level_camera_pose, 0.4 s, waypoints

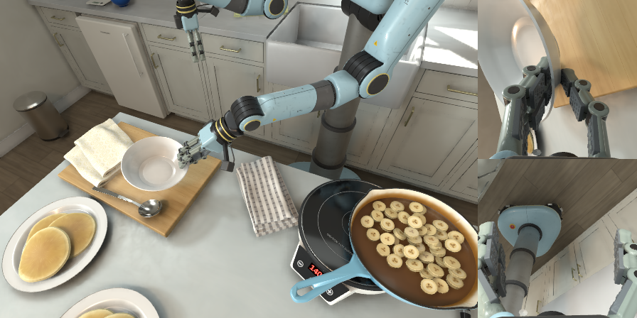R -197 494 957, 0 100 0, -31 0 95, 104. L -193 559 485, -79 60 -9, 55 78 30, 8. Camera 680, -6 75 65, 100 7 0
R451624489500600500469500595104 L452640371421560491555578530008

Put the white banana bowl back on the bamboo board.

R451623489 L447642380429570500570571505000
